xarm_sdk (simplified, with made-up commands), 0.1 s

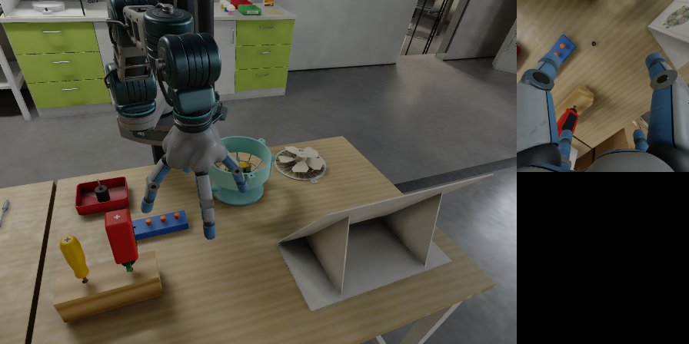R 600 278 233, -1 0 -100, 90 44 -1, 160, tips 0 -93 157, 93 0 158, 0 93 158, -94 0 157. Base. Camera 1036 395 654, -78 -1 -62, -7 99 8
arm.set_servo_cartesian([600.4, 277.6, 232.9, -179.5, 0.0, 115.9])
arm.set_gripper_position(850)
arm.move_thumb(0.0, -92.9, 157.3)
arm.move_index(93.3, 0.0, 157.6)
arm.move_middle(0.0, 93.1, 157.5)
arm.move_ring(-93.7, 0.0, 157.4)
base.move(0.0, 0.0, 0.0)

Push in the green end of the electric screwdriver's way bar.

arm.set_servo_cartesian([608.3, 282.8, 232.4, -180.1, 0.0, 115.9])
arm.move_thumb(0.0, -93.1, 157.2)
arm.move_index(93.7, 0.0, 157.0)
arm.move_middle(0.0, 93.2, 157.6)
arm.move_ring(-93.5, 0.0, 157.3)
base.move(0.1, 0.2, 0.0)
